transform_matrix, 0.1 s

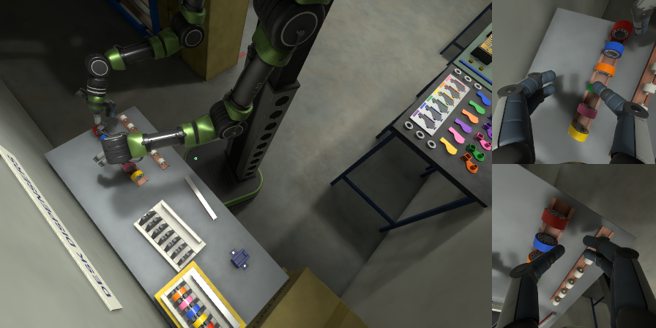R 542 -96 934, 0 0 -100, -59 -80 1, 27, tips 0 -23 145, 12 22 147, -12 22 146. L 568 82 972, 48 -31 -82, -76 -62 -21, 55, tips 0 36 145, 12 -35 147, -12 -35 146. Base. Camera 437 651 1916, -32 -34 -89, -90 40 17
right matrix: 0.804 -0.594 -0.005 0.542 -0.594 -0.804 -0.004 -0.096 -0.002 0.006 -1.000 0.934; gripper: 0.027; thumb: 0.000 -0.023 0.145; index: 0.012 0.022 0.147; middle: -0.012 0.022 0.146
left matrix: 0.441 -0.758 0.480 0.568 -0.721 -0.618 -0.313 0.082 0.534 -0.208 -0.820 0.972; gripper: 0.055; thumb: 0.000 0.036 0.145; index: 0.012 -0.035 0.147; middle: -0.012 -0.035 0.146
base: 0.000 0.000 0.000

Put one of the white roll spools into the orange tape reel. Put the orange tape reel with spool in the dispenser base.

right matrix: 0.682 -0.731 0.002 0.509 -0.731 -0.682 -0.002 -0.125 0.003 0.000 -1.000 0.914; index: 0.012 0.022 0.146
left matrix: 0.258 -0.833 0.490 0.553 -0.762 -0.487 -0.427 0.043 0.594 -0.263 -0.760 0.959; thumb: 0.000 0.037 0.145; index: 0.012 -0.035 0.146; middle: -0.012 -0.036 0.146
base: 0.000 0.000 -0.001
